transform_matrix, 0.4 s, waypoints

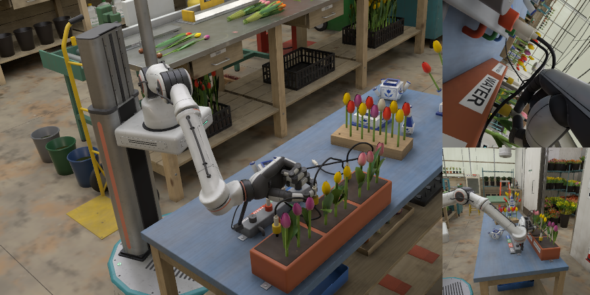R 789 -330 146, 99 10 -9, -9 99 8, 0, tips 20 54 154, 26 79 157, 9 64 89, -14 61 80, -31 59 72. Base. Camera 1177 -1552 997, -43 77 -47, 89 44 -11
matrix: -0.099 -0.092 0.991 0.789 0.066 0.993 0.099 -0.330 -0.993 0.075 -0.092 0.146; gripper: 0.000; thumb: 0.020 0.054 0.154; index: 0.026 0.079 0.157; middle: 0.009 0.064 0.089; ring: -0.014 0.061 0.080; little: -0.031 0.059 0.072
base: 0.000 0.000 0.000

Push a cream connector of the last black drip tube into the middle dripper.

matrix: -0.101 -0.091 0.991 0.790 0.068 0.993 0.098 -0.331 -0.993 0.077 -0.094 0.134; thumb: 0.028 0.081 0.138; index: 0.032 0.051 0.138; middle: 0.009 0.064 0.090; ring: -0.014 0.062 0.079; little: -0.030 0.059 0.072
base: 0.000 0.000 -0.001
